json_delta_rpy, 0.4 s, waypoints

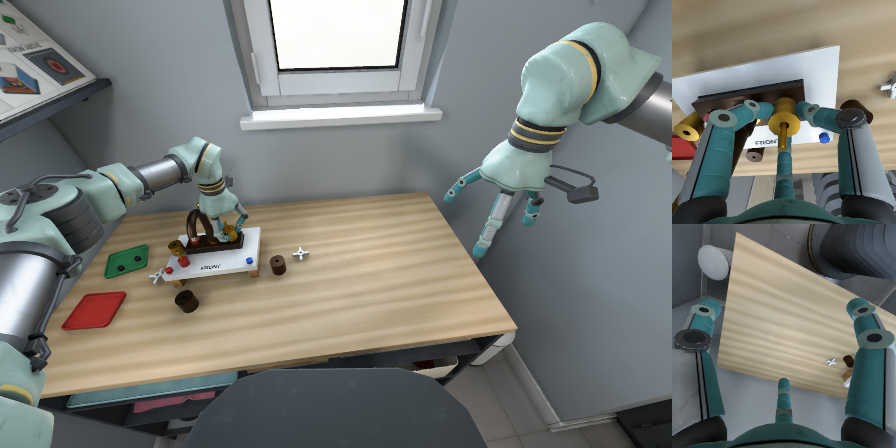R 440 -282 321, 0 0 -100, 0 100 0, 142, tips 0 -82 147, 71 41 147, -71 41 147. L 621 310 115, -1 4 -100, 47 -88 -4, 28, tips 0 22 145, 18 -12 145, -20 -10 145. Base. Camera 110 -1 628, 72 -1 -69, -1 -100 0

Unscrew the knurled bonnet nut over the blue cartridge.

{"right": {"position": {"x": -0.4, "y": -0.2, "z": 0.3}}, "left": {"position": {"x": -0.5, "y": 0.0, "z": 1.6}, "rotation": {"roll": 0.0, "pitch": 0.0, "yaw": -0.2}, "grip": 0.10, "thumb": {"thumb_x": 0.0, "thumb_y": -2.4, "thumb_z": -1.0}, "index": {"index_x": -4.3, "index_y": 1.7, "index_z": -1.5}, "middle": {"middle_x": 4.1, "middle_y": 3.0, "middle_z": -1.5}}, "base": {"forward": -0.1, "left": 0.0, "turn_left": 0.0}}
